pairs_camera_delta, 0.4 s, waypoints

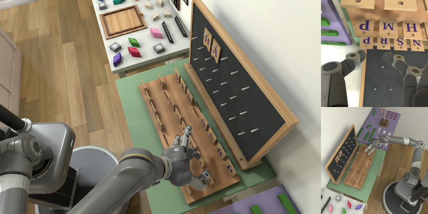R 133 193 690, 69 15 70, -36 -78 52, 38, tips 0 -31 176, 30 123 159, 0 30 178, -30 124 157. Base. Camera 851, -8 -53 -85

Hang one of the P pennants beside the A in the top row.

position x=+6 y=+51 z=+22 rotation rx=-0.3 ry=-1.5 rz=+0.8 grip=+1 thumb thumb_x=+0 thumb_y=+0 thumb_z=+0 index index_x=+0 index_y=+3 index_z=-3 middle middle_x=+0 middle_y=+0 middle_z=+0 ring ring_x=+0 ring_y=+0 ring_z=+0 | base forward=+0 left=+0 turn_left=+0.0
